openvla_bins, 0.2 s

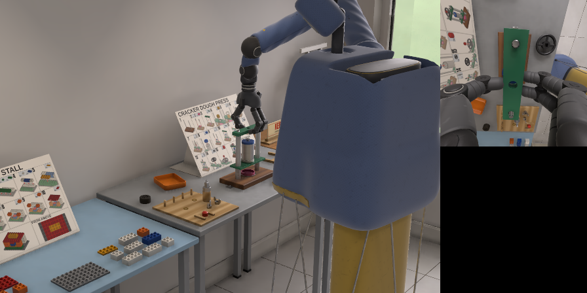R 117 -61 2892, 0 95 32, 76 20 -62, 28, tips 0 -27 158, 15 24 159, -15 23 159. Base. Camera 1815, 0 -95 -32

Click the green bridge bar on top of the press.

128 126 128 128 128 128 23 128 128 128 128 128 128 128 128 128 128 128 128
